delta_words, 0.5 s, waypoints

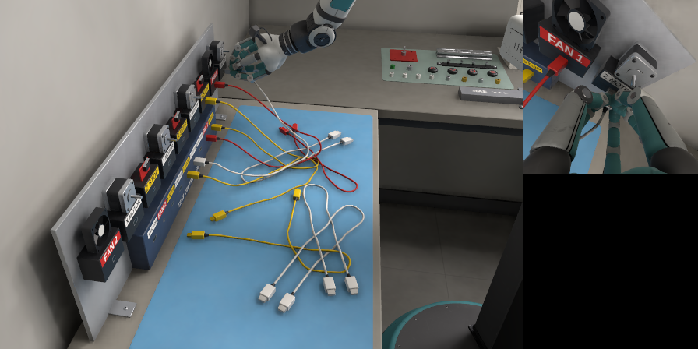R -78 540 1225, -87 46 17, 32 26 91, 7, tips 0 -9 142, 7 -2 141, 5 9 142, -3 15 145, -11 -12 144. Camera 688, -1 59 81, 100 1 0

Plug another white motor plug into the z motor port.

R left 3 away 1 tipaway 0 open 5t500517487i477507480m484477477r516469472l526523475
